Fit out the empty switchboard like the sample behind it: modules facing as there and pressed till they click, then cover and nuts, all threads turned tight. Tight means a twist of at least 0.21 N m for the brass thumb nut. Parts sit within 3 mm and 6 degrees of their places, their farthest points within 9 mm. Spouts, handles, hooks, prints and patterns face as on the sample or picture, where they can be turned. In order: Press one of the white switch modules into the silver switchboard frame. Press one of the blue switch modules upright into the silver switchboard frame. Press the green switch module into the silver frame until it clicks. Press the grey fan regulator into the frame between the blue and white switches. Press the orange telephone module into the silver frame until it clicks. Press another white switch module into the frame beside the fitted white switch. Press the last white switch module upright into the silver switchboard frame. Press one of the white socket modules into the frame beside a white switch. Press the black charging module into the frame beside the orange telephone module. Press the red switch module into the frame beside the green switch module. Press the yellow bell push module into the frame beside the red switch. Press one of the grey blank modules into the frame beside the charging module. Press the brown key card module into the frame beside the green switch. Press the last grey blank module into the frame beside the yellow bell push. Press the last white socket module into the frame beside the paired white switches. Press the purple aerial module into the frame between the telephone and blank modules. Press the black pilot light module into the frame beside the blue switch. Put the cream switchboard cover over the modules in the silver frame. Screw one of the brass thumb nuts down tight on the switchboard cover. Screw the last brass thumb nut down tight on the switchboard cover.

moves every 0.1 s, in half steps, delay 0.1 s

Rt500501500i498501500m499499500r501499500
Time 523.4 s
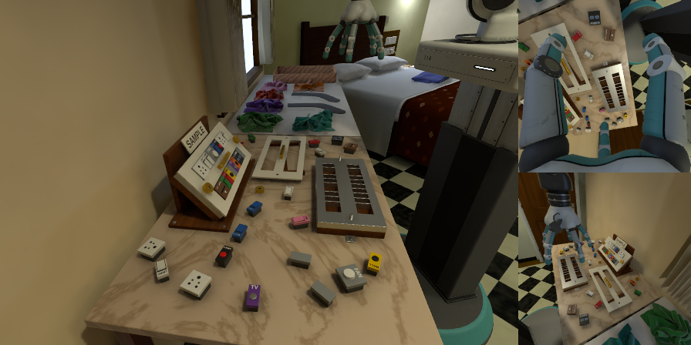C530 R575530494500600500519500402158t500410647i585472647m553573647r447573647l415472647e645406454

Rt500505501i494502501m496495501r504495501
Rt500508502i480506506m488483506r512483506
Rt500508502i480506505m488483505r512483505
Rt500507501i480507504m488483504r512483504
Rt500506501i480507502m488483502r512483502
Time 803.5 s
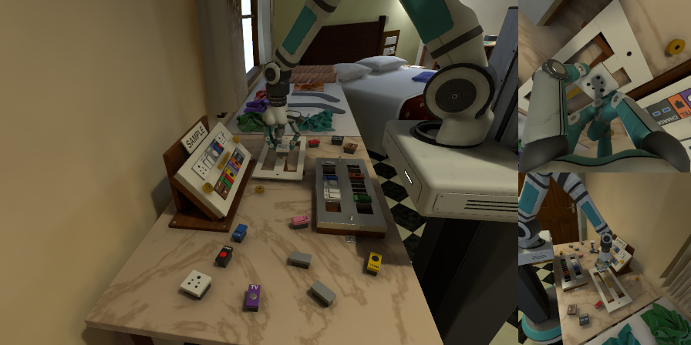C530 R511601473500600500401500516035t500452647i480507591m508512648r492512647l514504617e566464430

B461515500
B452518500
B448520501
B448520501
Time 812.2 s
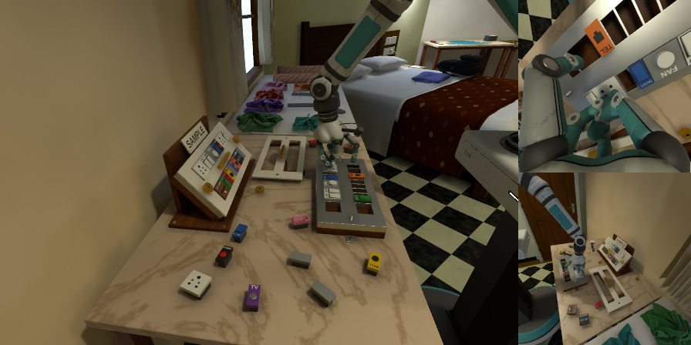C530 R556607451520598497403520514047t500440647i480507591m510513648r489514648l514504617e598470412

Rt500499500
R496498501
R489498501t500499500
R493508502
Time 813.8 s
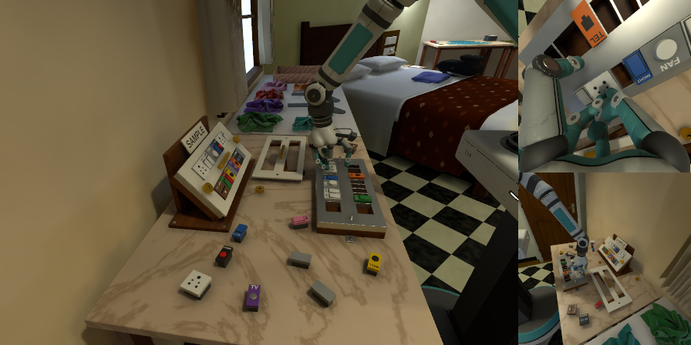C530 R553611451519598497403519514040t500441647i480507591m509506645r489508644l514504617e595472413

Rm501503501r499502501
R502496501
hold
hold
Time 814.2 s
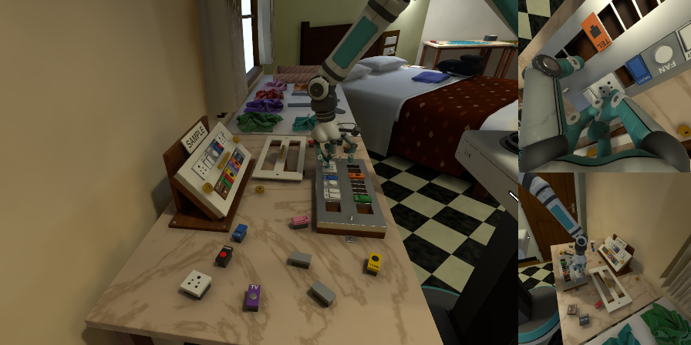C530 R554607451519598497403520514048t500441647i480507591m511514649r488515648l514504617e597470412

hold
R506488510500508500500
R510480525501518502500
R520482555501534504500
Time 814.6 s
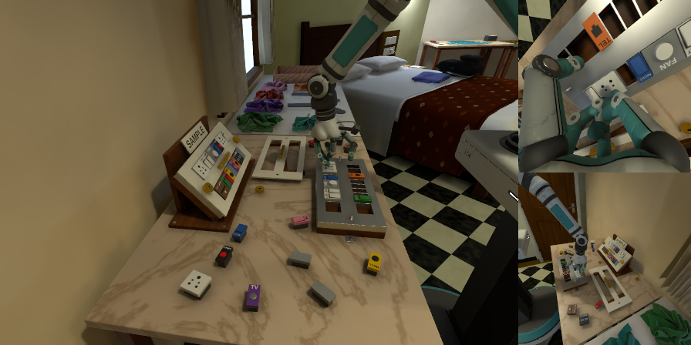C530 R555606453519598496404520519048t500441647i480507591m511514649r488515648l514504617e597470413

R531490585502552507500
R538498606504566507500
R541506617504574507500
R542512619505576505500
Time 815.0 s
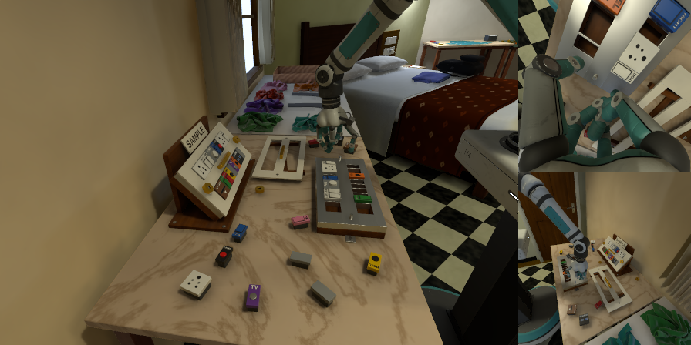C530 R561604473512599492419514558048t500441647i480507591m511514649r488515648l514504617e602471421

R542514621507576504500
R542514619509576505500
R543514617509576505500
R543514617510576503500
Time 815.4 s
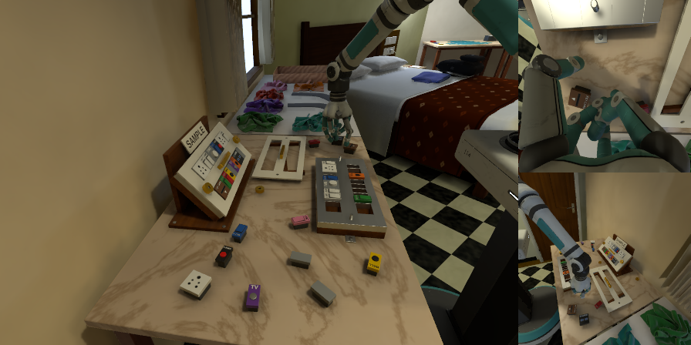C530 R570608500503600492465509593048t500441647i480507591m511514649r488515648l514504617e608480435

R541516617510576501500
R537514607511568499500
R532512589509558498500
R523510560506540500500
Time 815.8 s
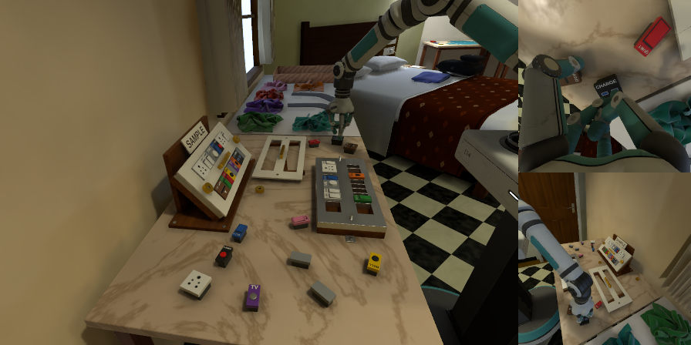C530 R578611525500600497520503598048t500441647i480507591m511514649r488515648l514504617e612492447

R512506532506522500500
R505500512504510499500
R502498501
hold
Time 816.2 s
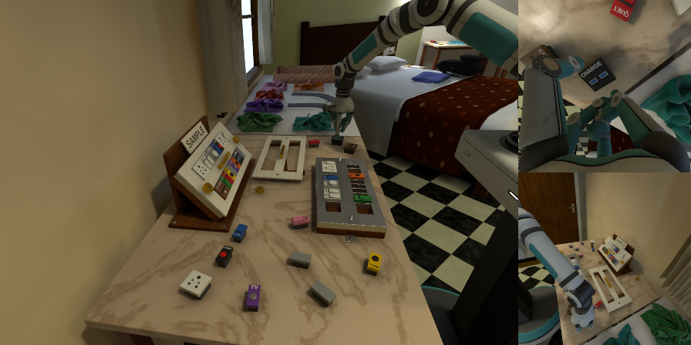C530 R581613532500600500535500594048t500441647i480507591m511514649r488515648l514504617e613497451

R501498498
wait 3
R499496498
hold
hold
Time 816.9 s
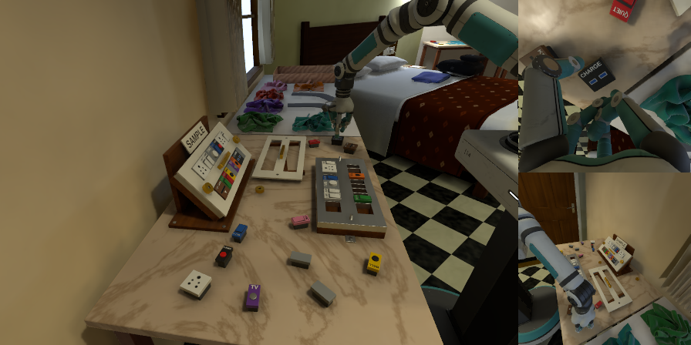C530 R580613532500600500535500594048t500441647i480507591m511514649r488515648l514504617e613497451

hold
R502514499l502501496
R502528499
R502528501
R500516500
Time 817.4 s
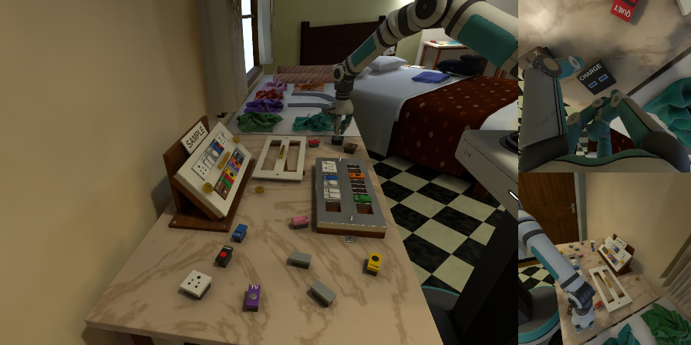C530 R581616532500600500535500594048t500441647i480507591m511514649r488515648l514504617e613499452

R501508496l502501497
hold
hold
hold
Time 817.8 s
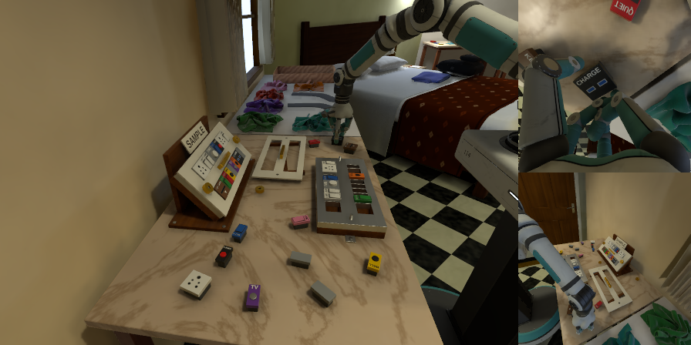C530 R580619532500600500535500594048t500441647i480507591m511514649r488515648l514504617e612501453

Rt500507500m498498499r502498500
hold
Rt500507500r503498499
Rt500506500m499499499r502498499
Rt500505500m499499499
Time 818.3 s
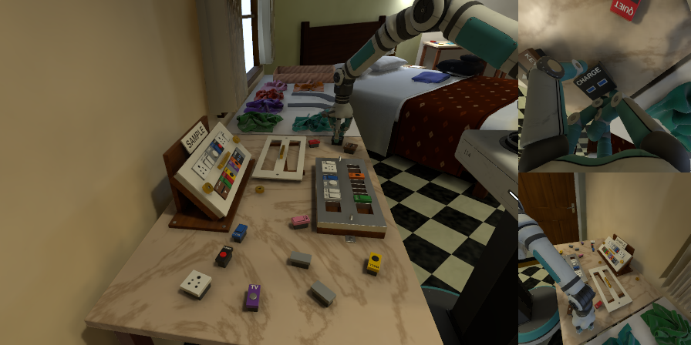C530 R580619532500600500535500594041t500447647i480507591m509513648r490513648l514504617e612501453

Rt500505500
Rt500506500
Rt500507499m499498499r501499499
Rr502498499
Rt500507499m499497498r502497498
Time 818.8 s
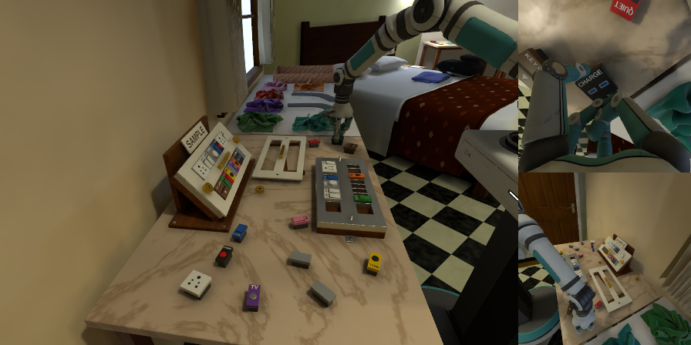C530 R580619532500600500535500594036t500453647i480507591m509513647r491513647l514504617e612501453

Rm499496498r502496498
Rm499495498r501495498
R501494498t500511498m499494498r500494498l503502496
R501480496500502500500t500514497m498493497r500493497
R501462490500506500500m498492496r500492496
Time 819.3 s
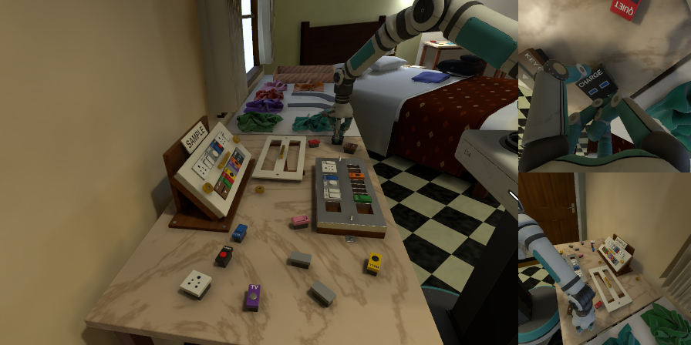C530 R580619532500600500535500594035t500454647i480507591m509513647r492513647l514504617e613501453

R501434465500516500500t500515497m498491496r500491496
R500416438500528500500r500490496
R499424404500542500500m499490496
R498448379500554500500
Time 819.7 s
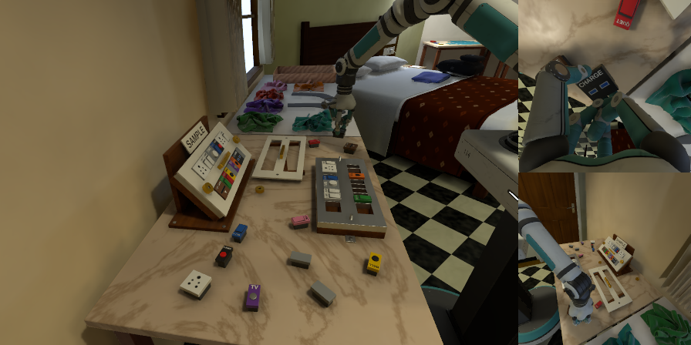C530 R580606525500600500546500589035t500455648i480507591m509513647r491513647l514504617e614488445

R496474368500560500500
R497492365498562499500
R497498365498562499500
R497498365498562499500
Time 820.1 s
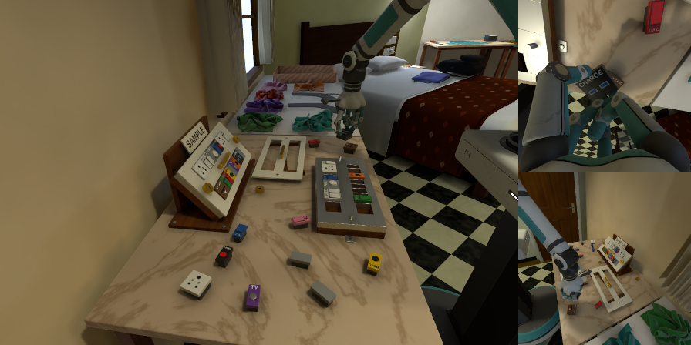C530 R579599497500600501580499560035t500455648i480507591m508513647r491513647l514504617e616470428

R497498365498564501500
R497498367498562501500
R499504373498558499500
R499510388500552500500
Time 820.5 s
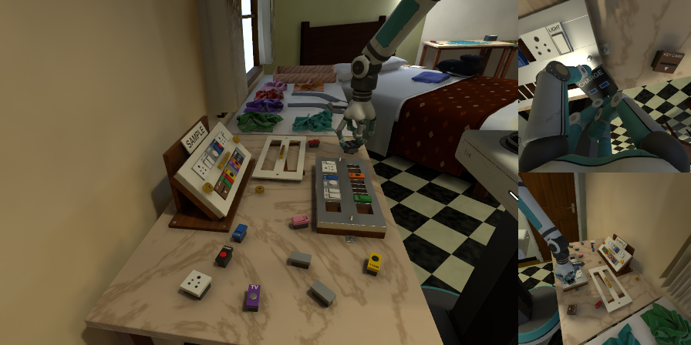C530 R578599467500600500599500517035t500455648i480507591m508513647r491513647l514504617e618460412

R499518419500538500500
R499522452498524499500
R499514479498512501500
hold
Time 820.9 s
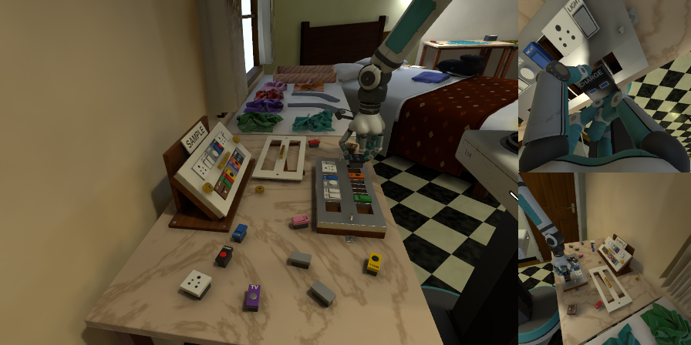C530 R578603448501600501599499487035t500455648i480507591m508513647r491513647l514504617e618457405

hold
hold
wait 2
R502500501
R501500502
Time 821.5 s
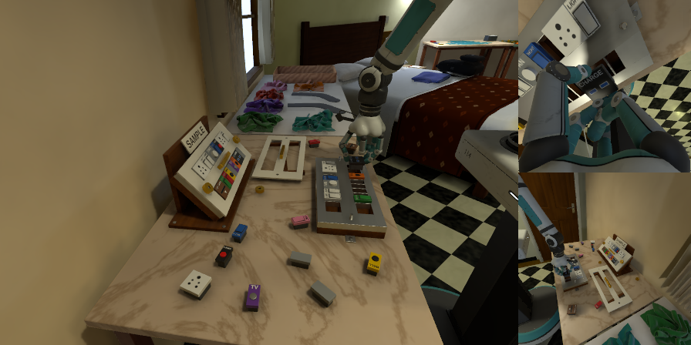C530 R578603448500600500599500485035t500455648i480507591m508513647r491513647l514504617e617457405

hold
hold
hold
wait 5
R502516499501498502500
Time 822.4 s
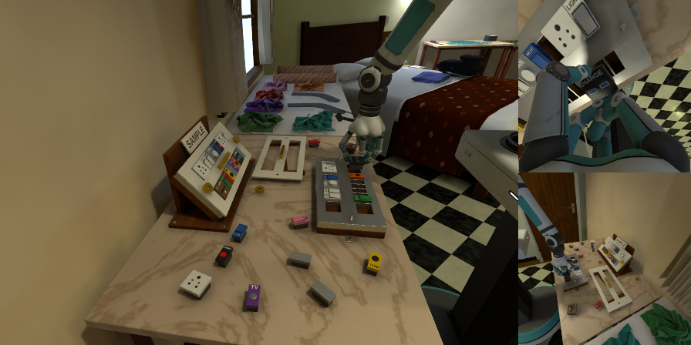C530 R578604448500600500599500485035t500455648i480507591m508513647r491513647l514504617e617457405

R502530499
R500526500
R499516502501500502500
R502510501
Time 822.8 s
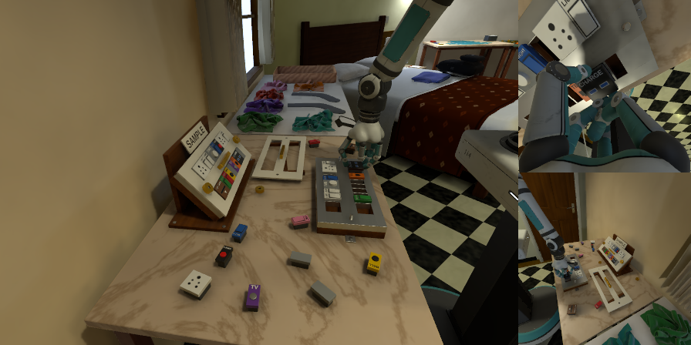C530 R578609448499600500599501486035t500455648i480507591m508513647r491513647l514504617e615459408

R502508499
R501512498
R500512500
R500510500
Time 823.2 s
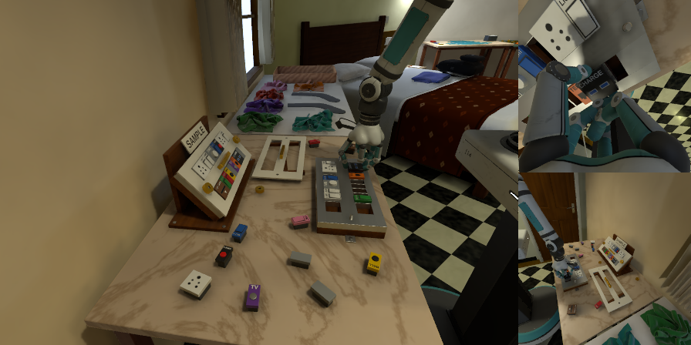C530 R578610448498600501599502486035t500456648i480507591m509513647r491513647l514504617e614460409

hold
R500502500
hold
Rt500501499l501501498
R500498500m499494498r500494498
R500496500t500501500
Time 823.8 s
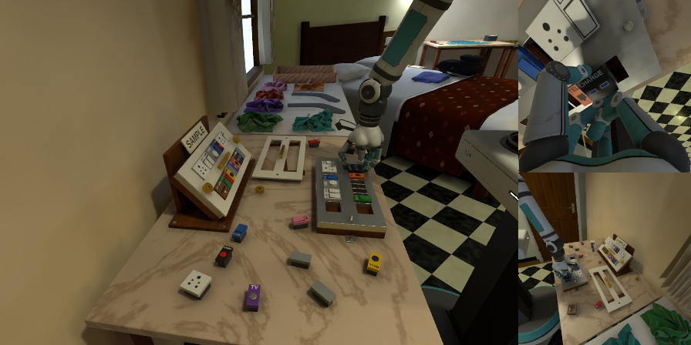C530 R578611448498600501599502486035t500455648i480507591m509513647r491513647l514504617e613461410

hold
hold
Rt500496501m500500499r501500500
Rt500495501
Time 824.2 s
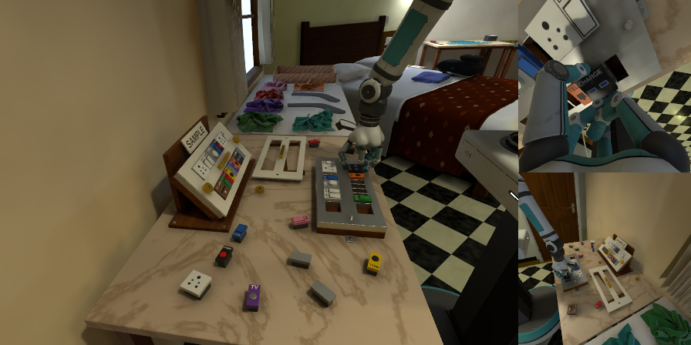C530 R578611448498600501599502486035t500452648i480507591m509512647r491512647l514504617e613460410

hold
Rt500498500m500499500r500499500
Rt500498500
Rr500498499
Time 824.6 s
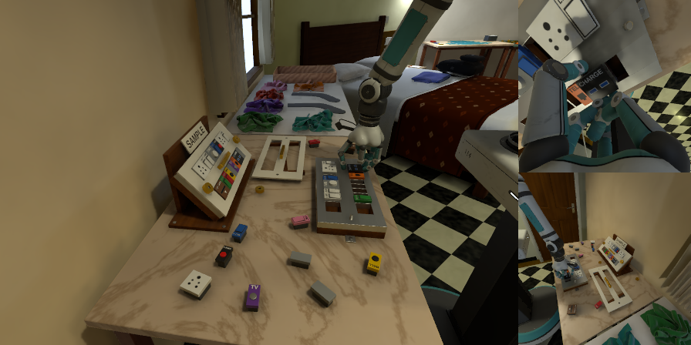C530 R578611448498600501599502486041t500447649i480507591m509514648r491513648l514504617e613460410

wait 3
R504480499502500509500t500492498l503501495
R502466499503500519500
R480474499502500523500
R458494503502500521500t500499499
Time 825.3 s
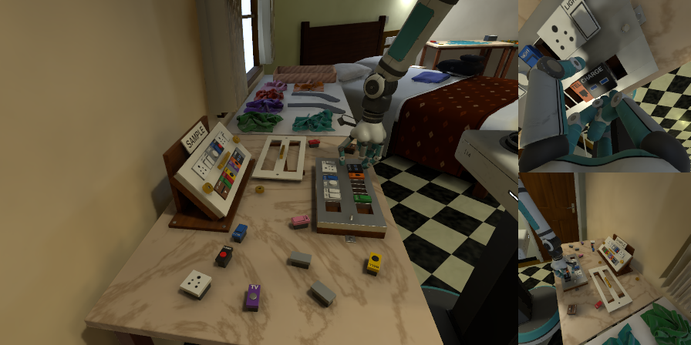C530 R578607448491600502599509486044t500440648i480507591m509513647r491512647l514504617e618458407

R468510502501500513500
R490512499t500501500
R500504500499500502500t500501500
Rm500501500
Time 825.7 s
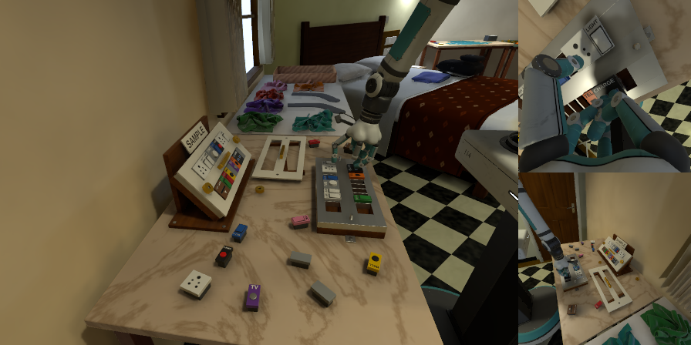C530 R571608449481598503597519486044t500439647i480507590m508512647r491512647l514504617e617459408

hold
Rm500501500
R502504499
R507514496
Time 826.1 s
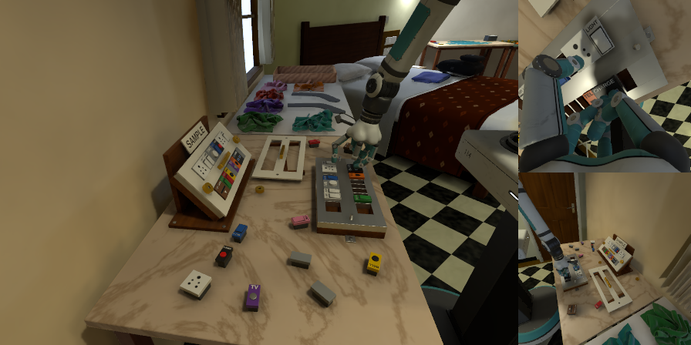C530 R571608449481598503597519486043t500440647i480507590m508512647r491511647l514504617e617459408

R514528493
R517538492r500503502
R510534492r500506503
R504528495
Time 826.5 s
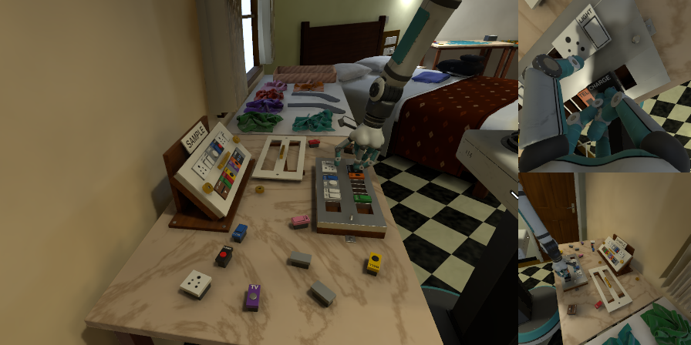C530 R574611448480598503597520486035t500440647i480507590m508500640r492499640l514504617e616459410

R501526496
R499516498498498499500
R487488501
R480468505
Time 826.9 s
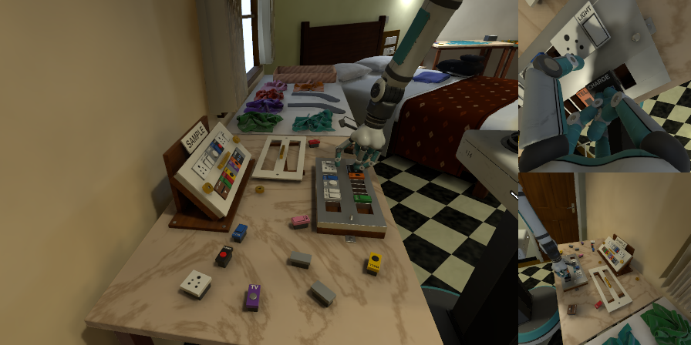C530 R574611448480598503597520487035t500440647i480507590m508500640r492500641l514504616e616460410

R487474503t500503499m501508504r499506503
Rm501503501r500502501
R502498501
hold
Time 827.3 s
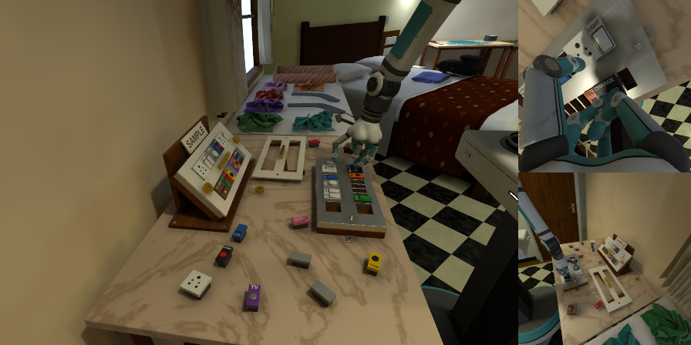C530 R572607448480598503597520487041t500443646i480507590m508512647r492510646l514504616e618458407

R502498501t500498500
R507496498t500497501
R511500497
R511510499
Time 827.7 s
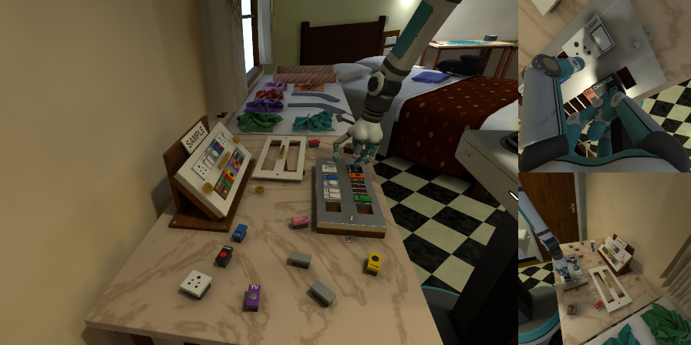C530 R572607448480598503597520487043t500441646i480507590m509513647r492511646l514504616e618458407

R510522501
R515532498
R519540493r500503502
R508536492r500505503
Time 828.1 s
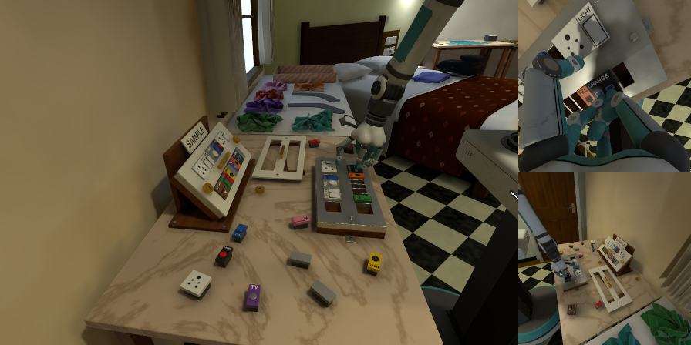C530 R575611448480598503597520487036t500440647i480507590m508505642r492504642l514504616e617459409

R502526492
hold
R497512497
R485484502
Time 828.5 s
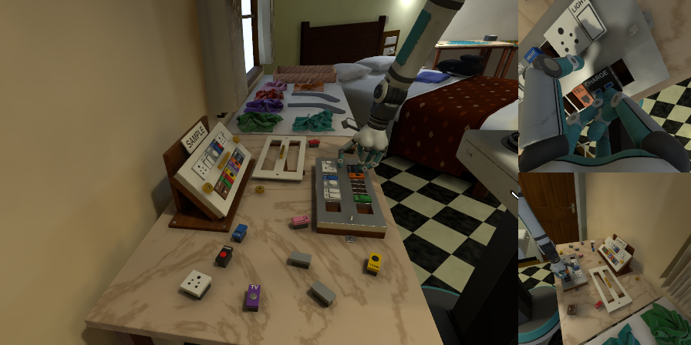C530 R577612447480598503597520487034t500440647i480507590m509501640r494500640l514504616e616460411

R480464505
R488470505t500503499
hold
hold
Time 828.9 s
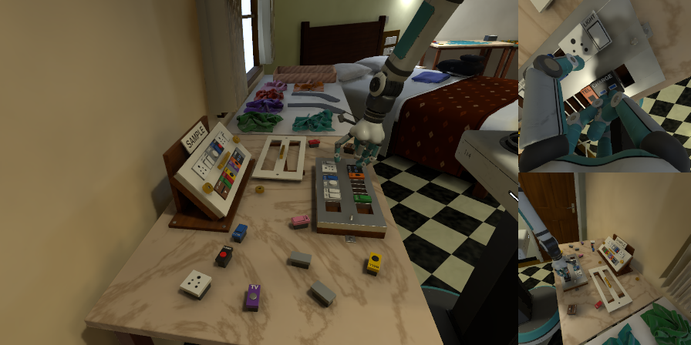C530 R574607448480598503597520487041t500442646i480507590m509512646r492510646l514504616e618458407

hold
R497496510t500498500
R495494526500498500500
R489490555501494498500
